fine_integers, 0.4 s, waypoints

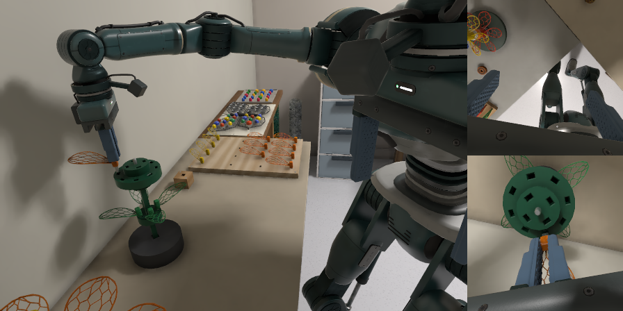R 608 -202 258, 0 -1 -100, 10 100 -1, 9. L 312 236 345, 0 0 -100, -1 -100 0, 110. Base. Camera 512 404 518, -23 -86 -46, -95 30 -9
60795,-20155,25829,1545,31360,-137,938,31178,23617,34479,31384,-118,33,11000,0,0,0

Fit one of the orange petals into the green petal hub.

60781,-20211,25154,1552,31505,5,663,31193,23608,34484,31384,-117,34,11000,-27,-8,-3
